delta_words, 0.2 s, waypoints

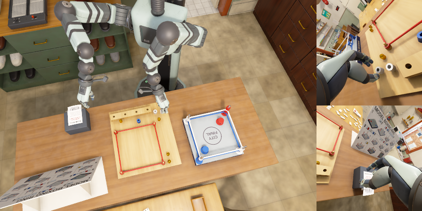R -351 944 431, 0 100 0, -37 0 -93, 18, tips 12 18 104, 13 61 105, 5 36 62, -8 34 55. L 6 1074 454, 0 100 1, -51 0 86, 33, tips 13 -17 105, 20 -62 106, 6 -62 105, -8 -34 55. Base. Camera 1137, -1 92 40, 100 1 0

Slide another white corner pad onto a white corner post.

R right 0 tipaway 0 open 1t500500500i500500500m500500500r500499499 L right 1 down 9 near 2 tipleft 1t500500500i500500500m500500500r500500500 B500500500
